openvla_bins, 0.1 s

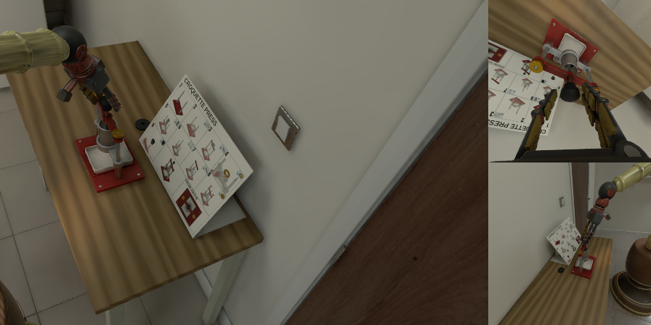R -388 -174 1220, 0 31 95, -87 -47 15, 55. Base. Camera 1944, 20 -62 -75

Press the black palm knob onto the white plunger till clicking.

128 126 125 128 128 128 107 128 128 128
